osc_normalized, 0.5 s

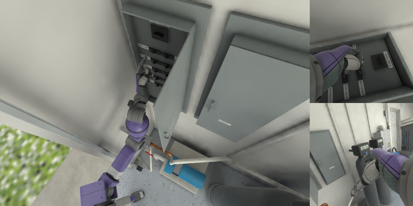R 316 -283 1485, 37 73 -57, 93 -22 30, 96, tips 15 -12 123, 21 106 124, 4 106 125, -13 107 122. L 500 584 1612, 86 31 40, 28 -95 12, 0, tips 33 -78 95, 29 -109 121, 5 -40 64, -10 -37 59. Camera 426 132 2187, 4 44 -90, 96 -27 -9

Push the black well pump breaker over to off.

[0.000, 0.000, 0.000, 0.000, 0.000, 0.000, -1.00, 0.000, 0.000, 0.000, 0.000, 0.000, 0.000, 0.000, 0.000, 0.000, 0.000, 0.000, 0.000, 0.214, 0.213, -0.012, 0.000, 0.000, 0.000, 1.00, 0.000, 0.000, 0.000, 0.000, 0.000, 0.000, 0.000, 0.000, 0.000, 0.000, 0.000, 0.000]
